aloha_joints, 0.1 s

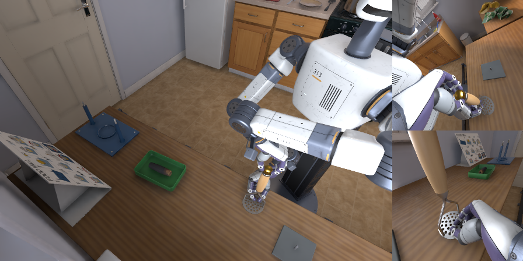R joints 38 9 -93 105 -17 -93 145, 423 113 14, 42 54 -73, 80 -61 0, 0, tips 20 35 122, 17 54 122, 7 43 73, -10 41 64, -21 39 58. L joints 109 21 -110 93 127 -109 -149, 442 121 254, 0 0 -100, 81 -59 0, 17, tips 15 -30 124, 24 -63 125, 6 -62 125, -10 -43 56, -22 -42 50. Torso joints 672. Base. Camera 829 372 854, -31 -61 -73, -89 45 0
[1.909, 0.368, -1.912, 1.623, 2.213, -1.903, -2.592, 0.18, 0.015, -0.030, 0.124, 0.024, -0.063, 0.125, 0.006, -0.062, 0.125, -0.010, -0.043, 0.056, -0.022, -0.042, 0.050, 0.658, 0.152, -1.624, 1.833, -0.300, -1.624, 2.536, 0.00, 0.020, 0.035, 0.122, 0.017, 0.054, 0.122, 0.007, 0.043, 0.073, -0.010, 0.041, 0.064, -0.021, 0.039, 0.058, 0.672, 0.000, 0.000, 0.000]

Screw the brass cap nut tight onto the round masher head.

[1.908, 0.370, -1.913, 1.623, 2.210, -1.902, -2.594, 0.02, 0.016, -0.053, 0.116, 0.022, -0.052, 0.122, 0.005, -0.051, 0.121, -0.011, -0.044, 0.056, -0.022, -0.042, 0.050, 0.653, 0.150, -1.627, 1.811, -0.292, -1.615, 2.536, 0.09, 0.015, 0.030, 0.124, 0.015, 0.064, 0.125, 0.006, 0.043, 0.072, -0.010, 0.041, 0.064, -0.021, 0.039, 0.058, 0.671, 0.000, 0.000, 0.000]
